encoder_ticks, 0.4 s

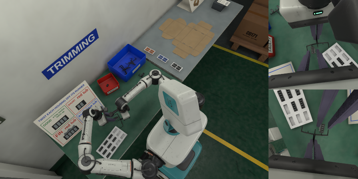R joints 84 5 -84 91 83 -95 19, 406 47 859, 1 0 -100, 91 -41 1, 6. L joints 102 39 -110 88 128 -70 103, 464 112 884, -21 -42 -88, -90 44 0, 27. Torso joints 302. Base. Camera 22 319 2141, 33 -34 -88, -77 -63 -4
2999,2106,1087,3081,2995,967,2269,6,3206,2488,796,3048,3501,1254,3218,27,302,0,0,2048

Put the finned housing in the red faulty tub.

2999,2106,1087,3082,2995,967,2269,0,3204,2485,797,3053,3499,1261,3225,27,302,0,0,2048
